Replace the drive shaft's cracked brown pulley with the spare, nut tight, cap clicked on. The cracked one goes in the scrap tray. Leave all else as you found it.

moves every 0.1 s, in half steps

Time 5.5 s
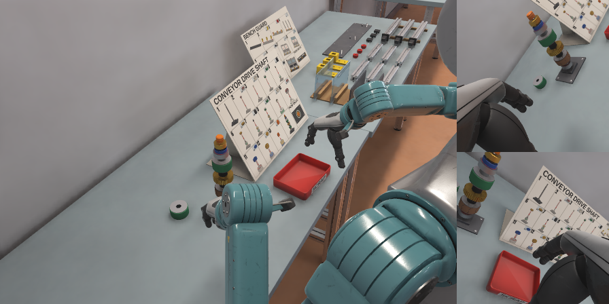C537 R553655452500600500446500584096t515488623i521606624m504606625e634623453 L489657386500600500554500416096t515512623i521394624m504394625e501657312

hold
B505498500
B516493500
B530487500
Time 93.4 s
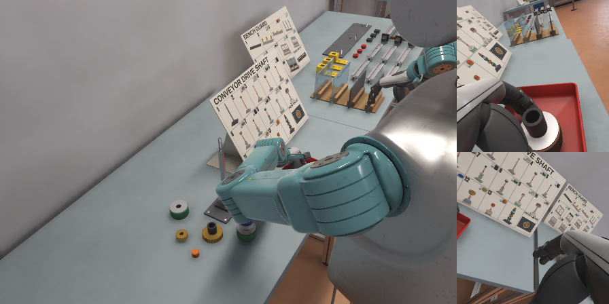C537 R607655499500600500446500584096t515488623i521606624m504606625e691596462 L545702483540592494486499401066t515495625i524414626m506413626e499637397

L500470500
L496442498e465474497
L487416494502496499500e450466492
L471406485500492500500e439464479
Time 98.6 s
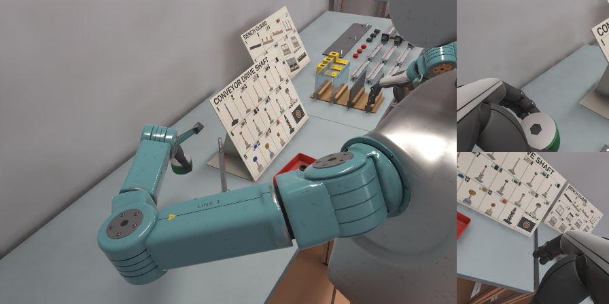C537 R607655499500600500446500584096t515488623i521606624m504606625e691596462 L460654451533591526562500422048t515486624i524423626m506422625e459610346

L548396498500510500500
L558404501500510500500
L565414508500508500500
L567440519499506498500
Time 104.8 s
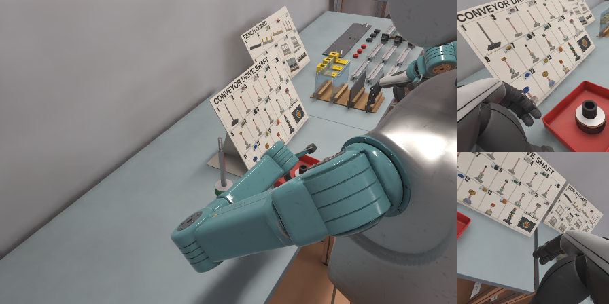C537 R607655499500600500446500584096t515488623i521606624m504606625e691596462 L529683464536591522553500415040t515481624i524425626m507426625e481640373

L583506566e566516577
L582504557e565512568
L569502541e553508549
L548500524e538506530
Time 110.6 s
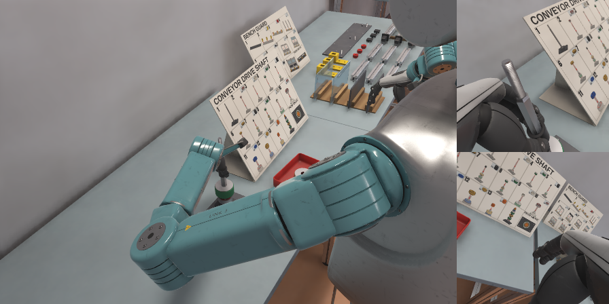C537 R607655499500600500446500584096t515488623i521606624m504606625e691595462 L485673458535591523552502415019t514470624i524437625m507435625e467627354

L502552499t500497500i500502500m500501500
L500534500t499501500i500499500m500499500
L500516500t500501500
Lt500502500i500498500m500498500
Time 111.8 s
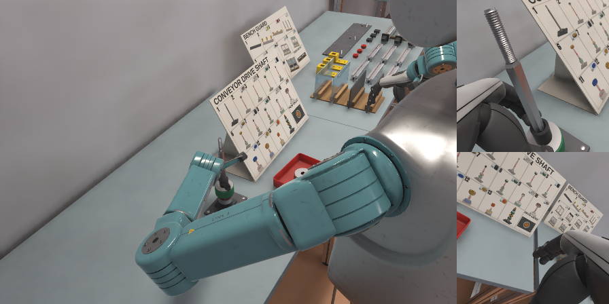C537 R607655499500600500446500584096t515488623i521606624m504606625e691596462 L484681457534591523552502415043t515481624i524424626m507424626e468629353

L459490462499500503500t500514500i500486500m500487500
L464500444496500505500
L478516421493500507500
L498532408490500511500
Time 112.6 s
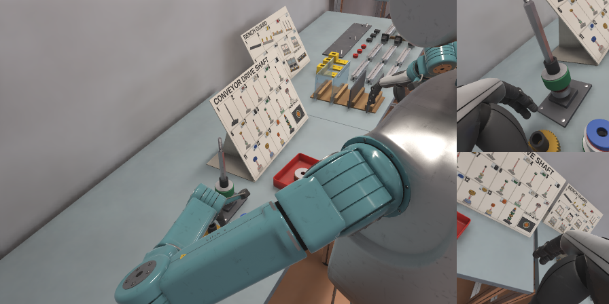C537 R607655499500600500446500584096t515488623i521606624m504606625e691596462 L481689428524596515553501415070t515495624i524411626m507411626e466623331

L505508482
hold
hold
L491516508
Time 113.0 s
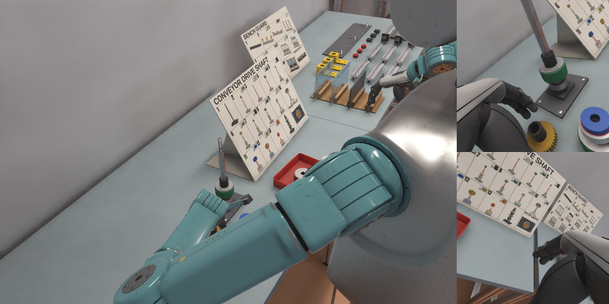C537 R607655499500600500446500584096t515488623i521606624m504606625e691596462 L481690426524596515553500415070t515495624i524411626m507411626e466623330

L483532518
L476548525
L473558524t500497500i500502500m499503500e508526531
L482552516t500491500i500507500m499508500e506520525
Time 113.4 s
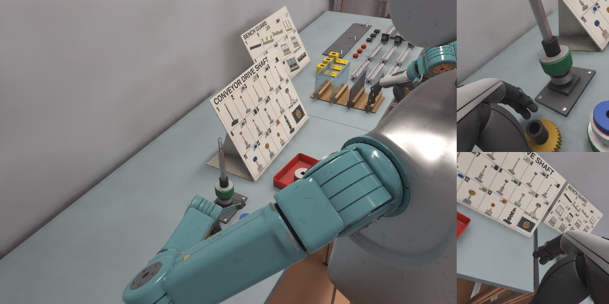C537 R607655499500600500446500584096t515488623i521606624m504606625e691596462 L477699430524596514552500415069t515495624i524411626m507411626e468627335

L494536506t500488500i500511500m500512500
L500518500t500489500i500511500m500511500
Lt500502500i500505500m500506500
Lt500501500i500500499m500501499
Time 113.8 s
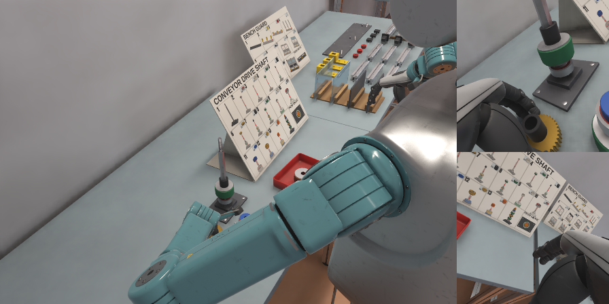C537 R607655499500600500446500584096t515488623i521606624m504606625e691596462 L476704431524596515552500415053t515488625i524421626m506421626e469629337

Lt500492499i500503499m500504498
Lt501482498i499506499m500507498
L502492499t501479497i499509499m500510498
L500474500
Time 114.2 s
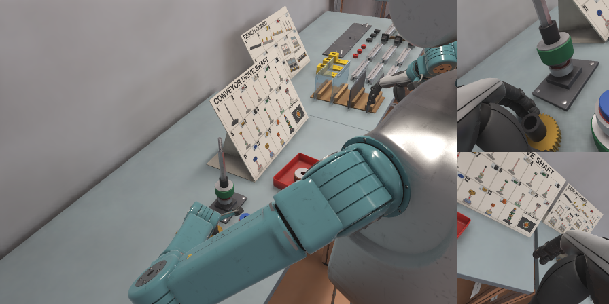C537 R607655499500600500446500584096t515488623i521606624m504606625e691596462 L476704431524596514553500415051t515487624i524421625m507421625e469629336

L499442503t501480497i499511499m499512498
L502412506
L502392511i499510499
L503388512
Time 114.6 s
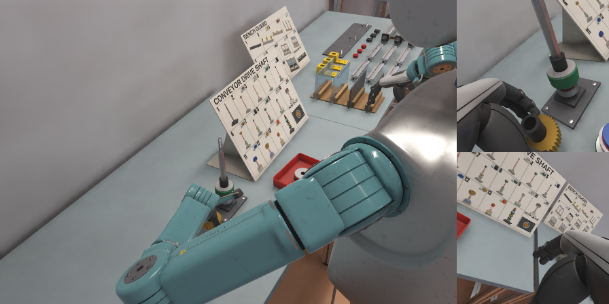C537 R607655499500600500446500584096t515488623i521606624m504606625e691596462 L476688432524596515553500415050t515487624i524422625m506422626e465622335

L504388514
L505390516
L505390518
L507392522e485466521
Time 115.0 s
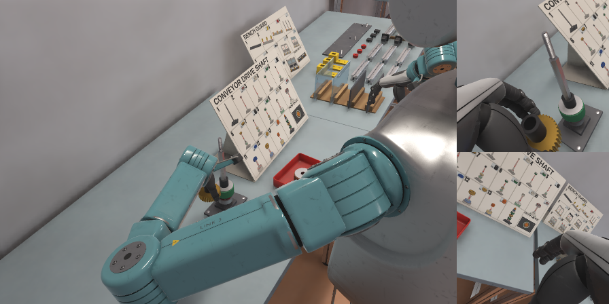C537 R607655499500600500446500584096t515488623i521606624m504606625e691596462 L477664435524596515553500415050t515487624i524422625m506422626e462615336

L509392525
L511394529
L512402537
L514412548
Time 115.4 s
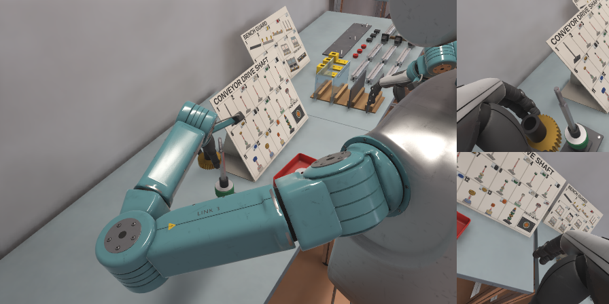C537 R607655499500600500446500584096t515488623i521606624m504606625e691595462 L479643442524596514552500415050t515487624i524422625m506422626e460610344

L518438557
L522474564
L522502560
L518512550
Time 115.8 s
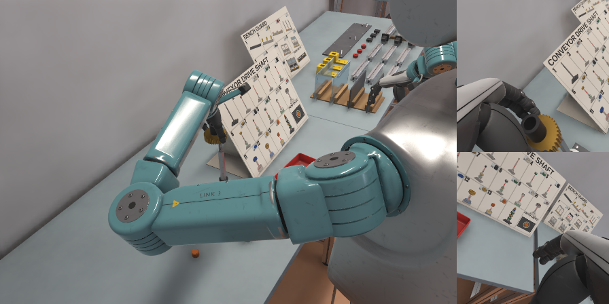C537 R607655499500600500446500584096t515488623i521606624m504606625e691596462 L484636454524596514552499415050t515487624i524422625m506422626e461611360

L510510534
L505506516
hold
hold
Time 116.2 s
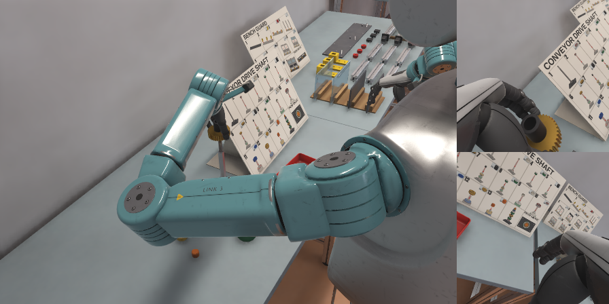C537 R607655499500600500446500584096t515488623i521606624m504606625e691595462 L485637459524596514552500415050t515487624i524422625m506422626e462612364

hold
L501508497503500501500
L501520497
L502532499
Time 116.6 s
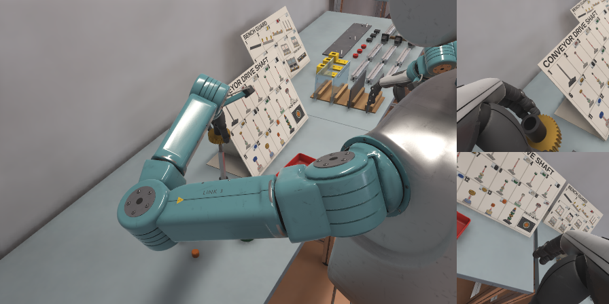C537 R607655499500600500446500584096t515488623i521606624m504606625e691595462 L485640458523596515552501415050t515487624i524422625m506422626e462613363

L500540500e501512490
L500546500e502514489
L500546500e504516491
L500538500
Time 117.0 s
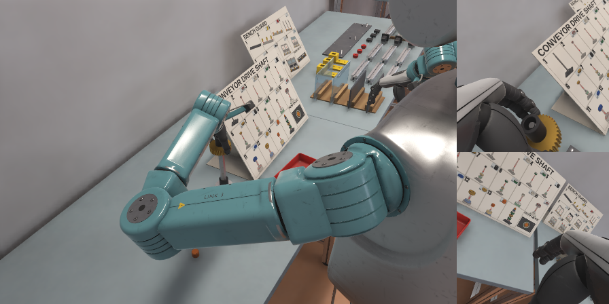C537 R607655499500600500446500584096t515488623i521606624m504606625e691595462 L485649458524596515552501415050t515487624i524422625m506422626e463617361

L500526500
L500512500
hold
hold
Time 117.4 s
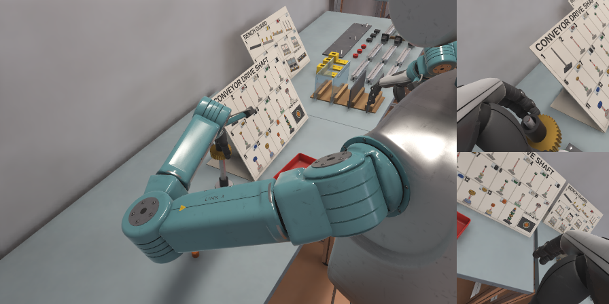C537 R607655499500600500446500584096t515488623i521606624m504606625e691596462 L485653459524596515552501415050t515487624i524422625m506421626e463618361

L502514499
L502530499
L499552498
L499568498
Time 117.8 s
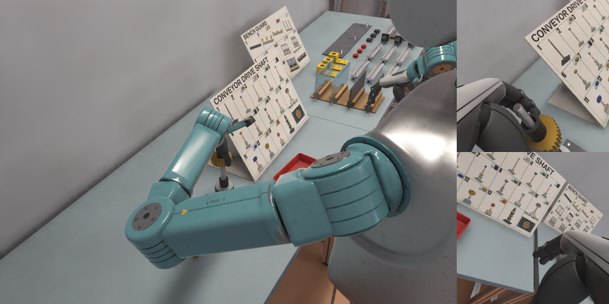C537 R607655499500600500446500584096t515488623i521606624m504606625e691596462 L485661459524596515552501415050t515487624i524422625m506421626e464621360

L501574497
L502570499t501484498i499507499m501508498
L502554499t500495500i500503500m500503500
L501534497t500501500i500499500m500499500
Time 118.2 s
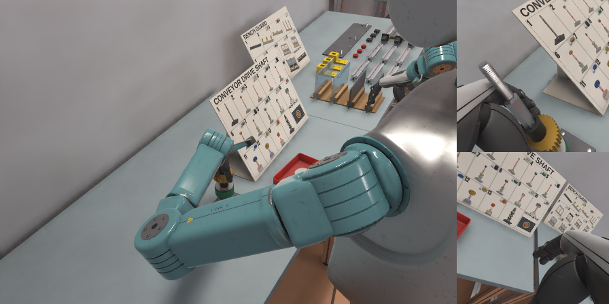C537 R607655499500600500446500584096t515488623i521606624m504606625e691596462 L485673459524596515552501415051t515487624i524422625m506421626e467627359

L502514499t500501500i500499500
Lt500502500i500498500m500499500
L499502498t500502500i500498500m500498500
Lt500505500i500494500m500494500
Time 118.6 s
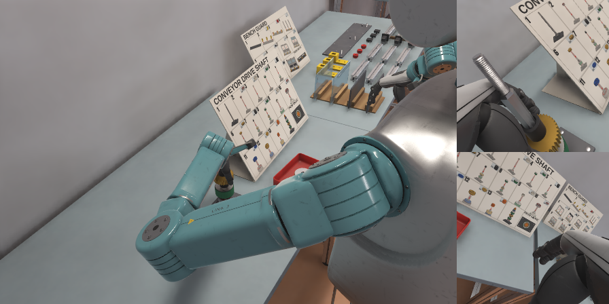C537 R607655499500600500446500584096t515488623i521606624m504606625e691596462 L485675458524596516552501415057t515490625i524419626m506418626e468628359

Lt500506500i500493500m500492499
L500500500m500494499
Lt500502500m500498500
L492496495i500499500
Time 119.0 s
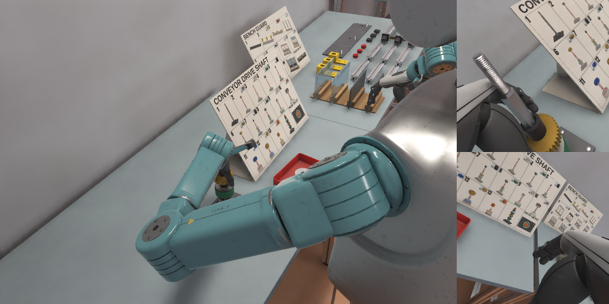C537 R607655499500600500446500584096t515488623i521606624m504606625e691596462 L485675458524596515552501415068t515495625i524412626m506411625e468628359

L481492489
L469484477
L462478463502500499500e480468458
L472478449
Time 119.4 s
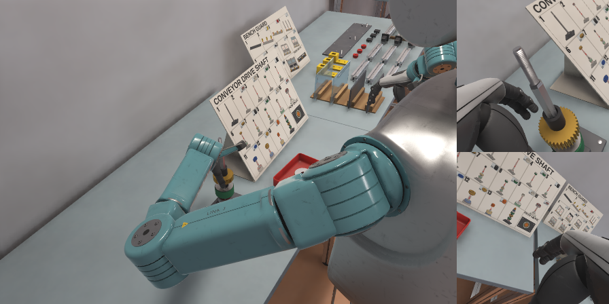C537 R607655499500600500446500584096t515488623i521606624m504606625e691595462 L480672454524596516552501415068t515495625i524412626m506412626e465624353

L491482434502500496500
L517494427503500493500
L541510426504500491500
L560526431505500490500
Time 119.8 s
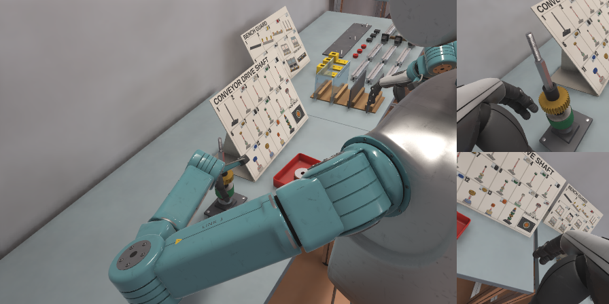C537 R607655499500600500446500584096t515488623i521606624m504606625e691595462 L484672437528594519553501415068t515495625i524412626m506412626e463619339

L570538439504500488500
L575544447504502488500
L576546451504502491500
L564540459503500493500
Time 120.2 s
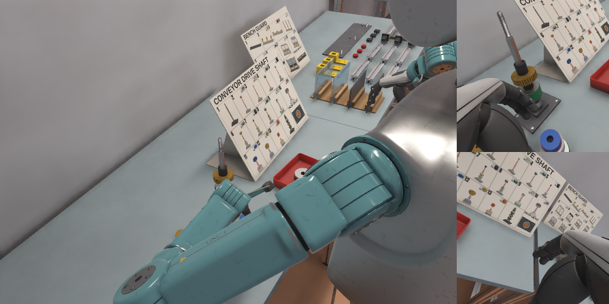C537 R607655499500600500446500584096t515488623i521606624m504606625e691595462 L500681426535591522552500415068t515495625i524412626m506412626e467622329

L545528466
L526514478
L511506491
hold
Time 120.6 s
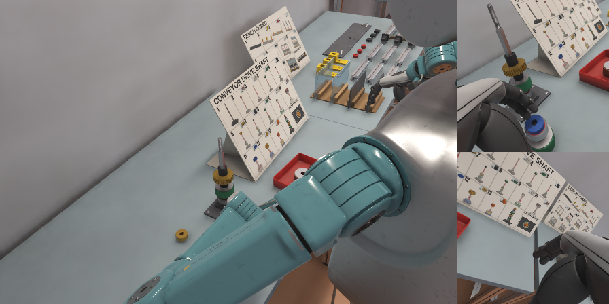C537 R607655499500600500446500584096t515488623i521606624m504606625e691595462 L504683422536591522553500415068t515495625i524412626m506412626e469625326

hold
hold
L494504509
L487508518e495502515
L482514528
